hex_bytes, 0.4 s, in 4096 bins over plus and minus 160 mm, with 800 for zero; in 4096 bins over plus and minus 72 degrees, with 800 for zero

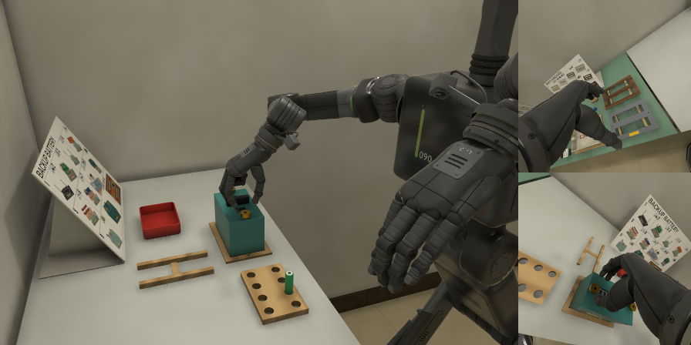R -37 476 869, 0 100 0, -97 0 -24, 36, tips 15 21 124, 24 72 125, 6 72 125, -10 41 66, -21 39 60. L 184 288 394, 0 100 0, 91 0 42, 96, tips 15 12 123, 21 -106 124, 4 -106 125, -13 -107 122, -28 -104 102. Base. Camera 627, 0 42 91, 100 0 0

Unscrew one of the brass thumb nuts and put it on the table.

80E7F98537FE803B54A148008008008008008008008008008008008008008008007F87F8804800800800000800800800800800800800800800800800800800800800800800800
